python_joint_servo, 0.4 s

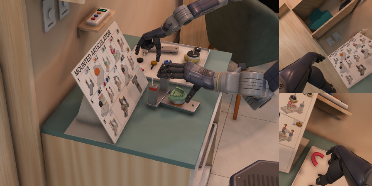R joints 29 71 -95 64 39 -49 77, 682 -152 72, 13 19 -97, 95 -31 6, 58, tips 15 -3 124, 15 96 126, 6 44 74, -10 41 66, -21 39 59. L joints 9 38 50 101 45 -94 -57, 532 386 278, 65 -17 -74, -71 19 -67, 96, tips 15 12 123, 21 -106 124, 4 -106 125, -13 -107 122, -28 -104 102. Torso joints 560. Base. Camera 493 1594 1054, 10 -82 -56, -99 -14 3
right.servo_j([0.498, 1.244, -1.660, 1.112, 0.683, -0.852, 1.342])
right.gripper.move(0.058)
right.move_thumb(0.015, -0.003, 0.124)
right.move_index(0.015, 0.096, 0.126)
right.move_middle(0.006, 0.044, 0.074)
right.move_ring(-0.010, 0.041, 0.066)
right.move_little(-0.021, 0.039, 0.059)
left.servo_j([0.161, 0.670, 0.869, 1.771, 0.793, -1.637, -0.991])
left.gripper.move(0.096)
left.move_thumb(0.015, 0.012, 0.123)
left.move_index(0.021, -0.106, 0.124)
left.move_middle(0.004, -0.106, 0.125)
left.move_ring(-0.013, -0.107, 0.122)
left.move_little(-0.028, -0.104, 0.102)
torso.move(0.560)
base.move(0.000, 0.000, 0.000)

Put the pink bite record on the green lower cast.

right.servo_j([0.211, 1.204, -1.557, 0.684, 0.683, -0.883, 1.543])
left.servo_j([0.161, 0.670, 0.870, 1.774, 0.795, -1.639, -0.989])
